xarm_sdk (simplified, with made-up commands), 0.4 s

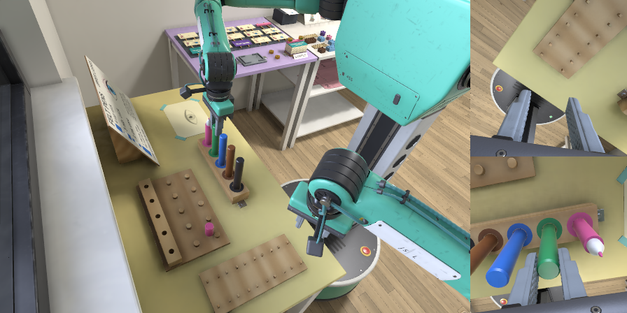R 466 -232 146, 1 0 -100, -8 -100 0, 22. L 477 190 201, -16 -8 -98, 43 -90 0, 40. Base. Camera 812 344 733, -41 -55 -72, -85 53 8
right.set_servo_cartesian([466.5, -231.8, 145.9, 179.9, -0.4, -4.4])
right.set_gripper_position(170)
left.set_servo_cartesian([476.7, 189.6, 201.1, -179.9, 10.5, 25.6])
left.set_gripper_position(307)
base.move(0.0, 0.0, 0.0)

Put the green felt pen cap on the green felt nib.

right.set_servo_cartesian([465.8, -232.8, 148.5, 180.2, 0.0, -4.4])
right.set_gripper_position(263)
left.set_servo_cartesian([477.5, 188.8, 201.3, -179.9, 10.5, 25.6])
base.move(0.1, 0.0, 0.0)
